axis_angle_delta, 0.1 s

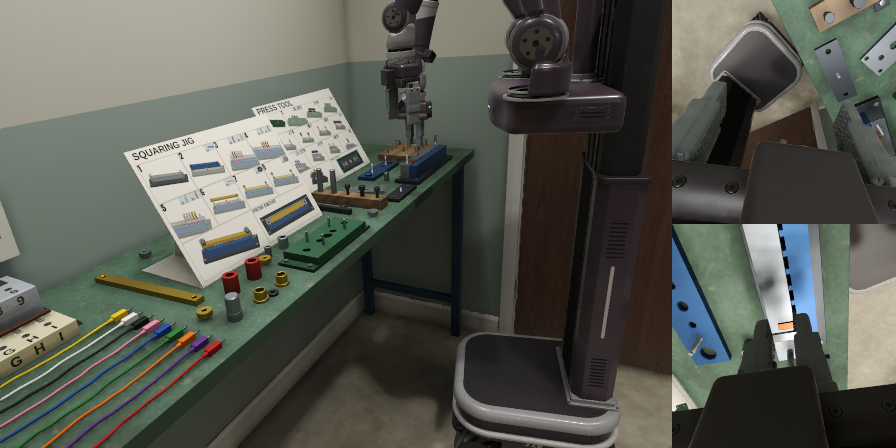R 366 -181 929, 0 0 -100, -97 25 0, 21. L 352 130 1062, -1 -1 -100, 59 -81 0, 94. Base. Camera 168 1292 1263, 29 -88 -37, -96 -28 -8

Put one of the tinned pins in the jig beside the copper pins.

right position: 0.1 0.1 -0.4; gripper: 1.0
left position: 0.0 0.0 0.0; rotation: -0.68 -0.73 -0.03 0.1
base: 0.0 0.0 0.0
